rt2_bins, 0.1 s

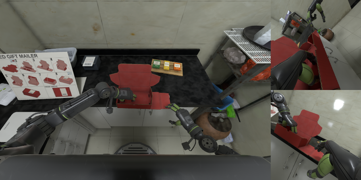R 322 -205 827, 48 40 -78, 80 17 58, 75, tips 15 2 124, 24 92 125, 6 92 125, -10 40 67, -22 39 60. L 428 50 813, 26 -1 -97, -14 99 -4, 42, tips 15 -19 125, 24 -75 125, 6 -75 125, -10 -40 66, -21 -39 59. Base. Head 0 55. Camera 89 -1 1412, 58 0 -82, 0 -100 0

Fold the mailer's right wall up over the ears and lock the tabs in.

0 125 128 124 123 118 122 56 128 128 128 128 128 128 128 128 128 128 128 128 128 128 128 128 128 128 128 128 128 185 128 128 128 128 128 128 128 128 128 128 128 128 128 128 128 128 128 128 128 128
